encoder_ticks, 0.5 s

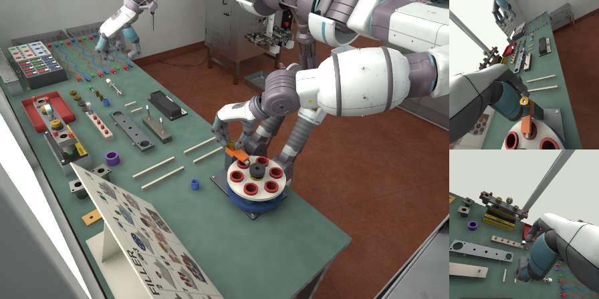R joints 119 58 -89 123 58 -87 80, 682 -220 246, 0 0 -100, 97 -26 0, 26, tips 24 26 134, 25 90 136, 9 54 93. L joints 142 73 -132 125 105 -35 -26, 562 242 131, 3 -4 -100, -43 90 -5, 19, tips 23 -38 153, 34 -78 155, 9 -77 154. Torso joints 473. Base. Camera 1019 753 710, -48 -57 -67, -78 62 3
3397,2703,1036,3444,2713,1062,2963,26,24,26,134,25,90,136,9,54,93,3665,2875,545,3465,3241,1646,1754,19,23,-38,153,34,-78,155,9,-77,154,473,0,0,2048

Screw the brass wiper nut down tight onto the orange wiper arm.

3395,2704,1036,3444,2713,1064,2962,26,24,26,134,25,90,135,9,55,92,3537,2782,682,3316,3550,1374,1162,4,21,-48,150,33,-73,154,9,-72,152,474,0,0,2048
